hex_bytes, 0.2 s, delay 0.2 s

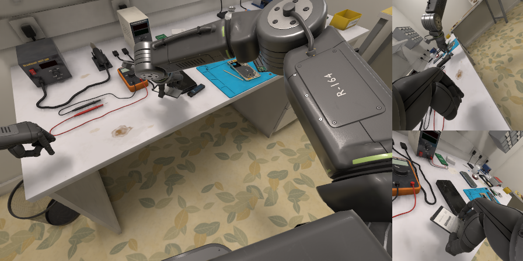R -95 424 496, -10 99 4, 43 0 90, 22, tips 14 15 91, 14 62 92, 6 38 54, -8 36 48, -18 35 43. L -367 410 249, 11 99 10, -74 15 -66, 0, tips 17 -37 67, 15 -40 105, 5 -36 62, -8 -34 55, -18 -32 50. Base. Head -17 52. Camera 493, 0 79 61, 100 0 0

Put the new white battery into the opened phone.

7FE806802800800800E958008008008008008008008008008008008008008008007FF7F5802800800800FFF80080080080080080080080080080080080080080080085E6DC82B800800
